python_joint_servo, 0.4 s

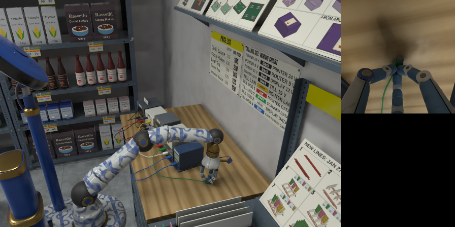R joints -5 52 -35 51 27 88 119, 633 -96 876, -7 3 -100, -77 -63 4, 2, tips 0 -12 146, 5 3 147, -9 3 147. Torso joints 388. Base. Camera 27 -955 1790, 38 80 -46, 90 -43 -2
arm.servo_j([-0.082, 0.907, -0.605, 0.893, 0.465, 1.531, 2.078])
arm.gripper.move(0.002)
arm.move_thumb(0.000, -0.012, 0.146)
arm.move_index(0.005, 0.003, 0.147)
arm.move_middle(-0.009, 0.003, 0.147)
torso.move(0.388)
base.move(0.000, 0.000, 0.000)

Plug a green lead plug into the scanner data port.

arm.servo_j([-0.094, 0.878, -0.598, 0.986, 0.481, 1.445, 2.051])
arm.gripper.move(0.015)
arm.move_thumb(0.000, -0.039, 0.141)
arm.move_index(0.003, 0.002, 0.133)
arm.move_middle(-0.004, 0.002, 0.132)
